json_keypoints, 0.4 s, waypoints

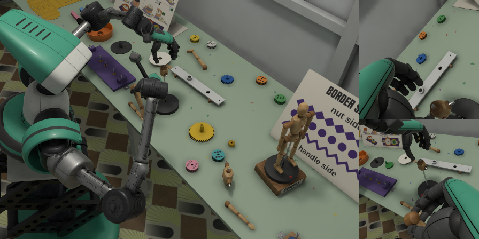R 394 -121 316, -51 52 -69, 81 56 -18, 12, tips 15 31 125, 21 61 126, 4 56 125, -13 52 121, -27 54 109. L 550 84 250, 1 -1 -100, -100 -5 -1, 51, tips 15 -14 125, 21 -80 126, 4 -80 125, -12 -78 122, -28 -78 110. Base. Camera 255 -995 1126, 21 64 -74, 95 -31 0
{"right": {"points": [455.6, -183.4, 398.6, 381.3, -130.2, 319.2, 407.1, -112.3, 313.5], "thumb": [14.8, 31.3, 124.9], "index": [21.2, 61.0, 125.9], "middle": [3.7, 55.6, 124.8], "ring": [-12.8, 51.8, 121.1], "little": [-27.2, 53.8, 109.2]}, "left": {"points": [548.4, 85.4, 370.3, 514.3, 82.5, 250.0, 585.4, 86.2, 250.8], "thumb": [15.0, -13.9, 124.5], "index": [21.0, -80.1, 125.6], "middle": [3.8, -80.0, 125.5], "ring": [-12.3, -77.9, 121.9], "little": [-27.8, -78.3, 109.6]}, "base": [0.0, 0.0, 0.000]}

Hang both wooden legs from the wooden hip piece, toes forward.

{"right": {"points": [454.8, -183.2, 398.5, 385.7, -126.3, 318.0, 402.1, -115.0, 314.5], "thumb": [15.0, 52.4, 117.9], "index": [20.3, 47.2, 120.7], "middle": [4.0, 51.5, 123.5], "ring": [-12.2, 48.4, 119.6], "little": [-27.1, 54.6, 109.3]}, "left": {"points": [621.7, 140.8, 397.1, 586.3, 137.6, 276.6, 660.6, 141.8, 277.6], "thumb": [14.8, -12.4, 124.7], "index": [21.0, -81.4, 125.7], "middle": [3.8, -81.6, 125.7], "ring": [-12.4, -82.0, 121.9], "little": [-27.8, -84.3, 109.6]}, "base": [-0.1, 0.2, 0.000]}
